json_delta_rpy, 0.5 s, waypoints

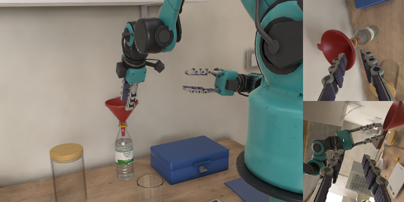R 630 -18 362, 7 99 13, 8 13 -99, 40. L 700 175 307, 54 -3 -84, -84 -1 -54, 32. Camera -231 518 570, 88 -40 -26, -42 -91 -2

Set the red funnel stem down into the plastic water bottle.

{"right": {"position": {"x": -1.0, "y": -0.1, "z": 0.4}, "rotation": {"roll": -0.1, "pitch": 0.0, "yaw": 0.0}}, "left": {"position": {"x": -46.1, "y": 2.3, "z": 70.9}, "rotation": {"roll": 0.4, "pitch": -0.2, "yaw": 0.0}, "grip": 1.00}}
